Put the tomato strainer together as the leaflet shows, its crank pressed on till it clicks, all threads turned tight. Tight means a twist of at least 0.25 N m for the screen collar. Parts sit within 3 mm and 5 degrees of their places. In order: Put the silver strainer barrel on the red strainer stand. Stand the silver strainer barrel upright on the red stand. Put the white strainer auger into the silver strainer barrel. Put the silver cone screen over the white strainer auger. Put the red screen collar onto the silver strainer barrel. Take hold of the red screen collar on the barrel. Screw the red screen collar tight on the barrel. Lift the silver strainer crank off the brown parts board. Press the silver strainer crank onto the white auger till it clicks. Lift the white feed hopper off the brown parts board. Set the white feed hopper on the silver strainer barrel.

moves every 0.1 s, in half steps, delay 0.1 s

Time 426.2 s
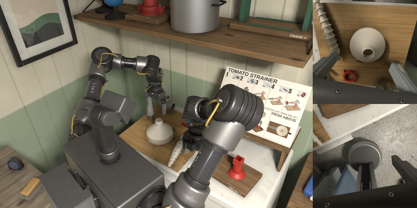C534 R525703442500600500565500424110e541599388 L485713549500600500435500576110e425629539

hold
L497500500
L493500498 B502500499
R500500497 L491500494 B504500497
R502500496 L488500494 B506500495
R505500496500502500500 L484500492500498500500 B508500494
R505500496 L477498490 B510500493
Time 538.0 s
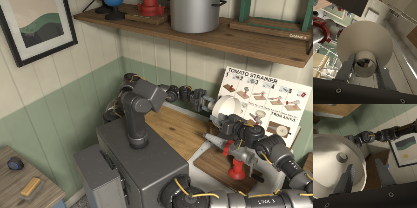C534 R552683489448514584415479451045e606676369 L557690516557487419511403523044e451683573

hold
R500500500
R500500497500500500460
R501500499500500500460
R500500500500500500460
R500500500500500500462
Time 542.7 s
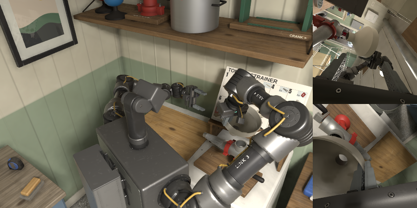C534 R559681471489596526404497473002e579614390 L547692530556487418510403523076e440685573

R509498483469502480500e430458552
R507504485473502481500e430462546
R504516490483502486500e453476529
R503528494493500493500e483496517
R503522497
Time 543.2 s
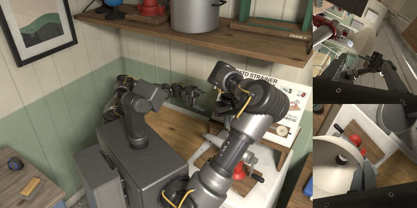C534 R561682468504600504403505476002e564605402 L547692530556487418510403523076e440685573

R503508497500500500500
hold
hold
hold
hold
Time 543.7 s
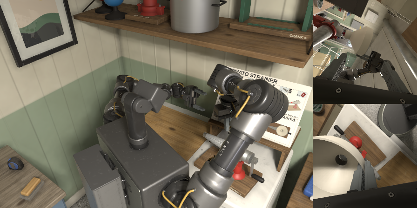C534 R561685467506600502403506475002e564606403 L547692530556487418510403523076e440685573

R501510501500500497500
R500520503499500496500
R497522503
R496518501499500499500
R499516501
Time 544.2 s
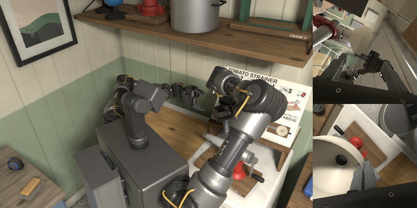C534 R561688468507600501403507475002e564607405 L547692530556487418510403523076e440685573

R500514500
hold
R500502500
hold
hold
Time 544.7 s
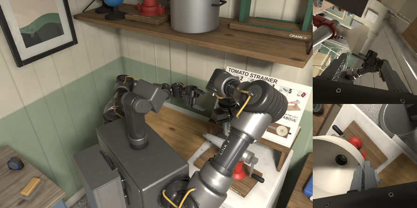C534 R561691468507600500403507475002e565608406 L547692530556487419510403523076e440685573

R501506499
R501514499
R501516499
R501514499
R500508500
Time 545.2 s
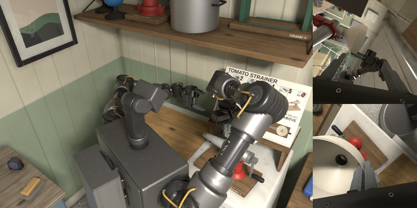C534 R561694468507600500403507475002e566610406 L547692530556487419510403523076e440685573

R500502500
hold
hold
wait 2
R501502499
hold
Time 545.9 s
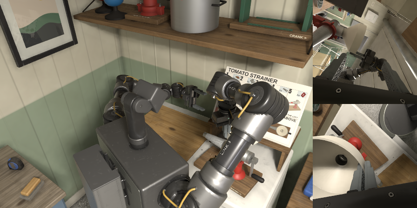C534 R561695468507600500403507475002e567610406 L547692530556487419510403523076e440685573

hold
hold
R501502501500500500532
hold
hold
hold
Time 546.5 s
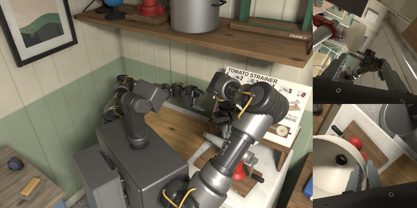C534 R561695468508600501403507475014e567610406 L547692530556487418510403523076e440685573

hold
hold
R499486499
R499464499
R496440499
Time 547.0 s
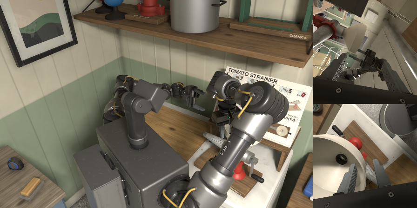C534 R561693468508600500403507475034e567610406 L547692530556487419510403523076e440685573

R493422499
R493412499
R493410499
R494420500
R494438500e448468495
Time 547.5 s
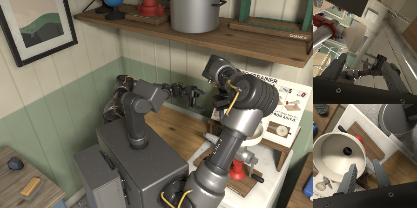C534 R560674468508600501403507475034e556601402 L547692530556487418510403523076e440685573

R497462500e459478495
Re477488497
hold
hold
hold
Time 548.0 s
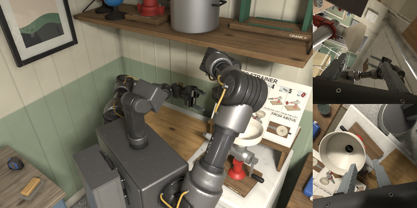C534 R559665468508600501403507475034e548596401 L547692530556487418510403523076e440685573

hold
hold
hold
hold
hold
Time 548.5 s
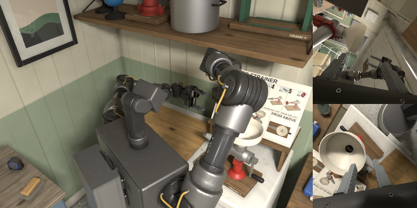C534 R559665468508600501403508475034e548596402 L547692530556487418510403523076e440685573

hold
hold
hold
hold
hold
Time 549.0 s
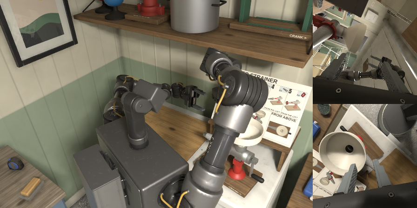C534 R559665468508600501403507475034e548596401 L547692530556487419510403523076e440685573

done
